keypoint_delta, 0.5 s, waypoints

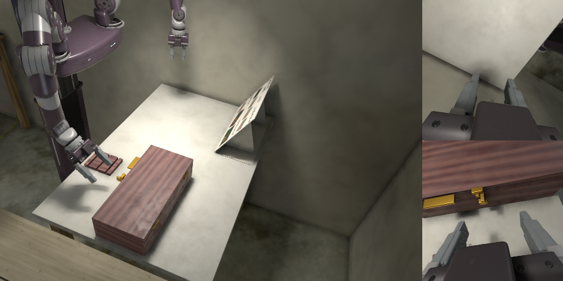R -326 935 844, 67 69 -26, -35 -1 -94, 89. L -88 757 1484, 0 100 0, -100 0 1, 44. Base. Camera 1060, 7 66 75, 99 -11 0

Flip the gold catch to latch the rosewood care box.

R490474510492510509488512500 L500500500500500500500500500 B500500500
